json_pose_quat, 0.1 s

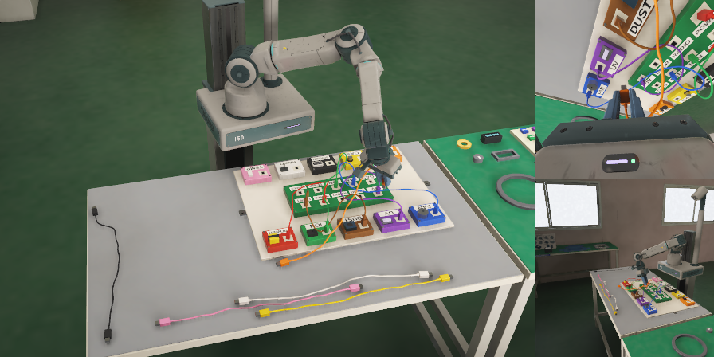R 577 253 158, -16 35 -92, -90 -43 -1, 16. Base. Camera 1718 -583 1241, -73 29 -62, 37 93 0
{"arm": {"position": [0.577, 0.253, 0.158], "rotation": [0.109, -0.829, 0.524, 0.163], "gripper": 0.016}, "base": [0.000, 0.000, 0.000]}

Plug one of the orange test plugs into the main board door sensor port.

{"arm": {"position": [0.551, 0.245, 0.147], "rotation": [0.142, -0.778, 0.583, 0.184], "gripper": 0.000}}
